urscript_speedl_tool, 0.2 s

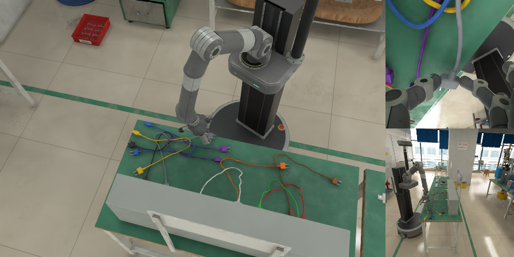R -3 1645 883, 37 93 4, -12 1 99, 29, tips 0 -26 175, 30 95 176, 0 26 177, -30 97 176. Base. Camera 2471, -4 87 49, 100 5 0

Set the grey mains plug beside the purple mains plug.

speedl(in_tool([0.020, 0.006, 0.054, 0.00, 0.00, 0.00]), a=5)
rq_move(231)
set_thumb([0.000, 0.000, 0.000])
set_index([0.000, 0.000, 0.000])
set_middle([0.000, 0.000, 0.000])
set_ring([0.000, 0.000, 0.000])
set_base([0.000, 0.000, 0.00])
